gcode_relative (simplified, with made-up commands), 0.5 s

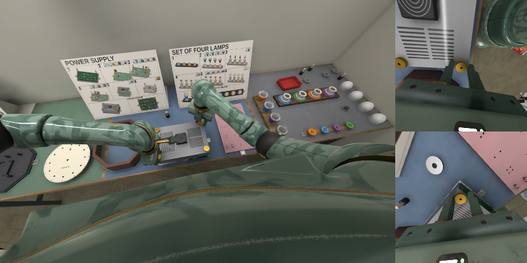R 425 -99 73, 1 1 -100, -62 -78 -1, 32. L 295 121 72, 0 1 -100, -98 19 0, 32. Base. Camera 101 -13 630, 44 -9 -89, -21 -98 0

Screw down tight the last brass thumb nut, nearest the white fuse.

T1 G91 G1 X0.8 Y0.5 Z0.3 A-0.4 B0.0 C53.1 S32.4
T2 G91 G1 X-0.7 Y-0.7 Z1.1 A-0.3 B-0.3 C53.1 S31.9
